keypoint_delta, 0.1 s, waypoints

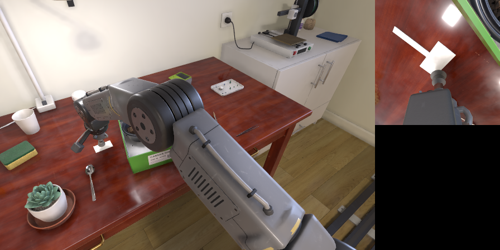R -301 554 541, -17 97 20, 97 19 -12, 40. Base. Camera 582, 1 65 76, 100 -1 0

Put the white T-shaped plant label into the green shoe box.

R487506522514510471516500486 B500500500
